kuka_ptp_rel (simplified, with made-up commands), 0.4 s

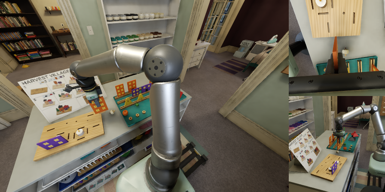R joints 31 21 64 102 -20 70 -48, 467 161 171, 0 -1 -100, 100 -5 0, 5. Torso joints 483. Base. Head -29 44. Camera 4 110 599, 63 -36 -69, -49 -87 0

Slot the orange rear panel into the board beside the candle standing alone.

PTP_REL {A1 -12.23, A2 2.29, A3 -0.15, A4 0.46, A5 -2.02, A6 -1.31, A7 13.81}
GRIP(0.0)
